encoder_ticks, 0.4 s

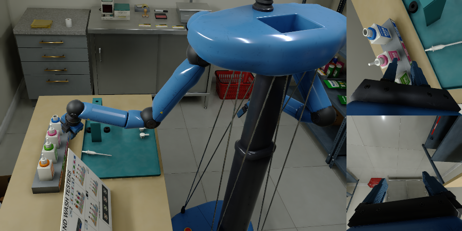R joints -4 -60 143 -3 -52 5, 211 -215 129, 52 0 -85, 0 100 0, 94. L joints 71 25 81 23 -89 55, 345 718 148, 45 12 -89, -74 -51 -44, 37. Torso joints 793. Base. Camera -945 868 1160, 72 -39 -58, -43 -90 7
2002,1363,3677,2015,1460,2108,94,2854,2333,2968,2305,1031,2670,37,793,0,0,2048

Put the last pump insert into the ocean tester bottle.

2002,1363,3677,2015,1460,2108,94,2803,2298,3008,2186,962,2368,37,793,0,0,2048
